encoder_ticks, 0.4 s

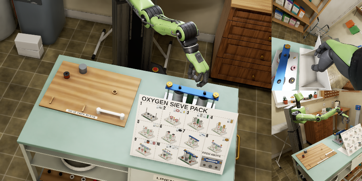R joints 80 -9 40 -83 -20, 765 -57 306, 7 -17 -98, 91 41 0, 37, tips 15 21 124, 24 73 126, 7 73 125, -10 40 66. Torso joints 706. Base. Camera 1633 -705 1500, -58 25 -78, 35 94 4
2960,1947,2508,1107,1824,37,15,21,124,24,73,126,7,73,125,-10,40,66,706,0,0,2048

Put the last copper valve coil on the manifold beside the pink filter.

2959,1948,2512,1106,1823,37,15,20,124,24,72,126,6,72,125,-10,40,65,706,0,0,2036
